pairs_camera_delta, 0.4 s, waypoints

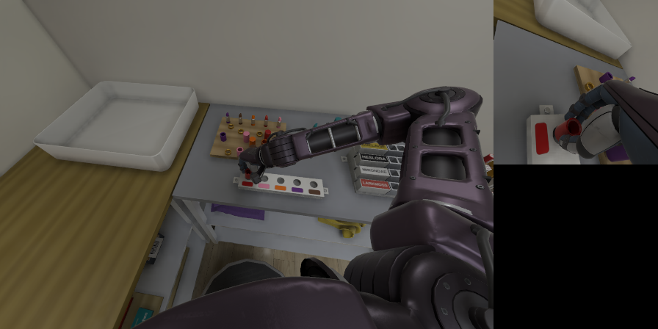R 5 24 568, -3 60 80, -67 -60 43, 17, tips 13 23 104, 21 51 106, 6 53 105, -8 36 47, -18 35 42. Head -14 54. Camera 526, 0 -58 -81

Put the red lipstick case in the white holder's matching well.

position x=+0 y=+7 z=+10 rotation rx=-0.1 ry=+0.0 rz=+0.0 grip=-15 thumb thumb_x=+1 thumb_y=+13 thumb_z=-4 index index_x=-2 index_y=-8 index_z=-3 middle middle_x=+0 middle_y=-5 middle_z=-2 ring ring_x=+0 ring_y=+0 ring_z=+0 little little_x=+0 little_y=+0 little_z=+0
